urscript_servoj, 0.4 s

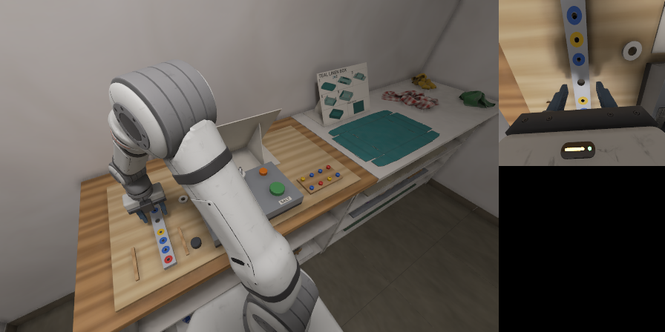R joints -26 25 114 0 41 25, 490 210 63, 1 0 -100, 2 -100 0, 54. Torso joints 504. Base. Camera -4 111 660, 64 -35 -69, -48 -88 0
servoj([-0.4553, 0.4399, 1.9842, -0.0010, 0.7088, 0.4339])
rq_move(130)
set_torso([0.504])
set_base([0.000, 0.000, 0.0000])

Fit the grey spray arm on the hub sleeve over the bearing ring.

servoj([-0.4577, 0.4422, 1.9838, 0.0025, 0.7049, 0.4329])
set_base([0.000, 0.000, 0.0001])
